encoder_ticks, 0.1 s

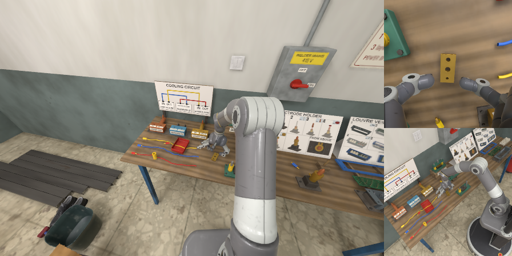R joints 4 31 1 100 -16 57 -76, 612 -30 52, 0 0 -100, 53 85 0, 43, tips 0 -36 161, 30 124 158, 0 30 159, -30 120 161. Torso joints 665. Base. Camera 26 154 746, 78 -2 -63, -3 -100 0
2096,2403,2064,3191,1865,2693,1187,43,0,-36,161,30,124,158,0,30,159,-30,120,161,665,0,0,2048

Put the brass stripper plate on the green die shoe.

2096,2411,2065,3193,1869,2680,1192,42,0,-34,158,30,125,157,0,32,160,-30,125,156,665,0,0,2048
